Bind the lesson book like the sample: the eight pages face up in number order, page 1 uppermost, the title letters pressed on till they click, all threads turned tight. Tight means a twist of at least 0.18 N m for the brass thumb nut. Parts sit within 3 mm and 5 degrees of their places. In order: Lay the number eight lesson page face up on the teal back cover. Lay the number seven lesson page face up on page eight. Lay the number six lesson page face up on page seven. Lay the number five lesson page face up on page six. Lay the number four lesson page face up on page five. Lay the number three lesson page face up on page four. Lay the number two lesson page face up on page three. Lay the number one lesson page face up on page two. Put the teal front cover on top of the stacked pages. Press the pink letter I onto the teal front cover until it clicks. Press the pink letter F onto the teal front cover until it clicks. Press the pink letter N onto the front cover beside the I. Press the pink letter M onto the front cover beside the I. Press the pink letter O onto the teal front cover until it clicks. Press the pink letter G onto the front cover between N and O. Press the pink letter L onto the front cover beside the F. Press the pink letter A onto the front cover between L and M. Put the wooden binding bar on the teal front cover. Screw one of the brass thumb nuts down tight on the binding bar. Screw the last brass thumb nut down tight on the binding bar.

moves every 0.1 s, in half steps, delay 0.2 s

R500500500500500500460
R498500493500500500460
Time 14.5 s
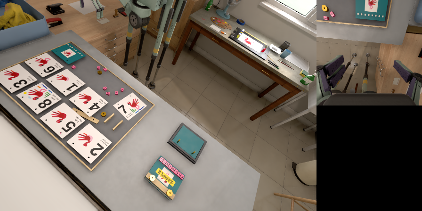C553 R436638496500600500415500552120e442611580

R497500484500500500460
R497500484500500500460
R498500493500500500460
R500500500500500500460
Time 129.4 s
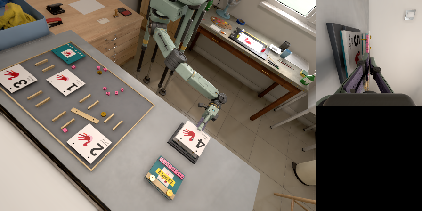C553 R606671341440514421492401488002e564639428

R501514504
R501514503
R500518500501502498500
R500524500
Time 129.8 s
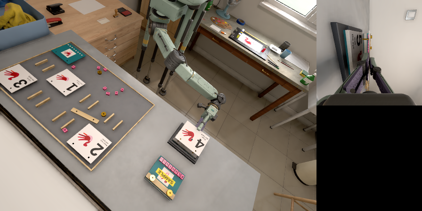C553 R606674342440514421492401489002e564641428

R500528500
R500524500
R500516500
R500506500500498500500
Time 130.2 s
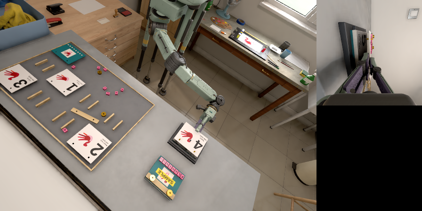C553 R606679341440515422491401488002e565644428

hold
hold
R500500500500500500510
R500500500500500500507
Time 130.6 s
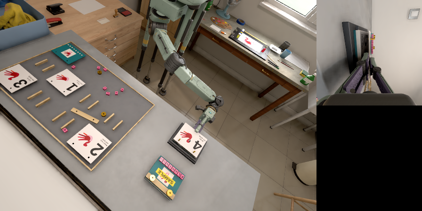C553 R606680342440514421491401489002e565644428

hold
hold
R500500500
R503500503
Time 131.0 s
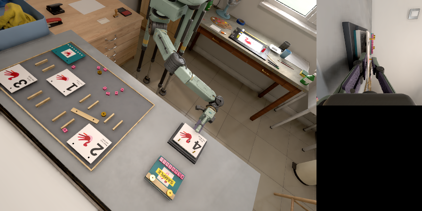C553 R606680342440514421491401489013e565644428

R506500508
R510500514
R511496517500500500507e508488503
R511476517506500496500
R503454516511500493500
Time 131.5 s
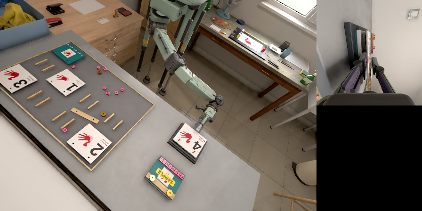C553 R607680344440515421491401489013e566643428

R470438513514500490500
R435436511515500488500
R408444508515500488500
R399454509514500490500e388448499
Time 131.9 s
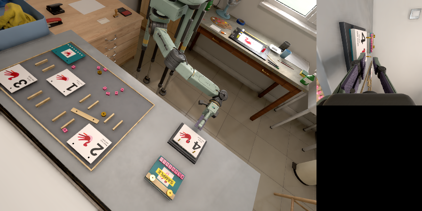C553 R602668347442526423485403480020e556634427

R395470514512502491500e389454507
R391480521508502494500
R389492526508502496500
R388500528506500496500
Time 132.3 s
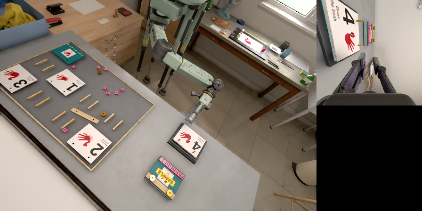C553 R584661350444535425479406472020e532625428

R391506532506500496500e394486530
R389506531505502498500e397482538
R391506532505502498500e401482546
R391506532506502496500
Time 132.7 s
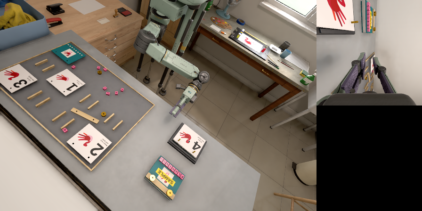C553 R558661357445540426476408468020e509621435

R391508533
R391506533505502498500e408494563
R396508531506500496500e414492569
R393506532506500496500e415492578
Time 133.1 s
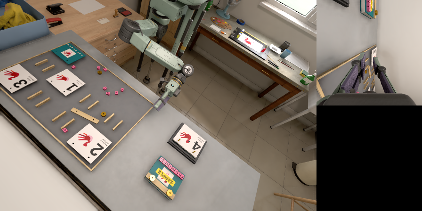C553 R539662364446543427474410466020e489619447

R391506533505500498500e419496584
R393506532505500498500e429498587
R394506530503500497500e434500591
R400504530503500497500e443502588
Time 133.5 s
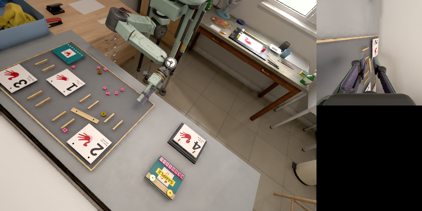C553 R516664371447547429472412462020e472618465

R436504520e467502556
R476502508
hold
hold
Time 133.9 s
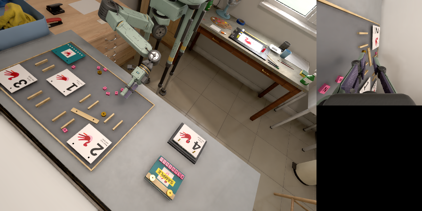C553 R500665376448549430471413461020e464619478

hold
R457504513503500499500
R413506524505500498500
R389506533506500496500e460506600
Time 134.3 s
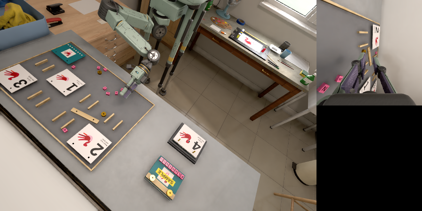C553 R500665376448549430471413461020e463619480

R393506532504500495500e470502597
R392506534503500497500
R390506535505500498500
R391506533505500498500e486508586
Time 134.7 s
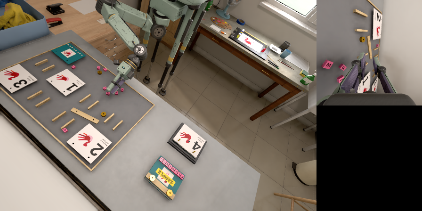C553 R477666383450553432468415458020e456620500

R393504532503500497500e494504578
R395506533504500495500e497506569
R393506532506500496500e499506563
R395506533505500498500e502502556
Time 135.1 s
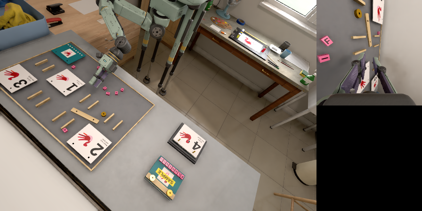C553 R455667390451556433466417455020e454622517

R391506533505500498500e504500550
R391506533503500497500e504502544
R391506533503500497500
R393506532505500498500
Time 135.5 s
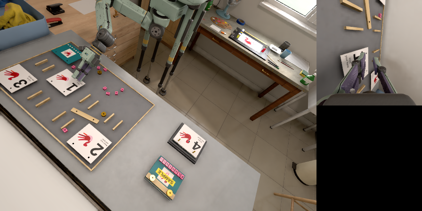C553 R432668397453560435464420452020e455622527

R393506532505500498500
R395506533505500498500e500506511
R394504535505500498500e498512506
R392504534505500498500e495518496
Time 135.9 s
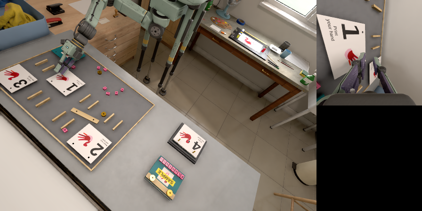C553 R407670405455564438462423449020e455624531

R393508532503500497500e491526488
R400514524503500497500e490530480
R414520516503500499500
R438532501
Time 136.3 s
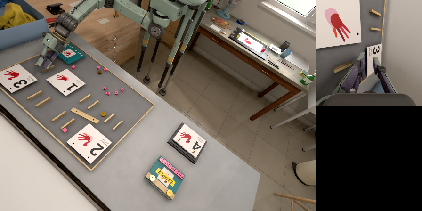C553 R385671412457566439460425447020e454629529

R466538488502500501500
R488526487
R496510494
hold
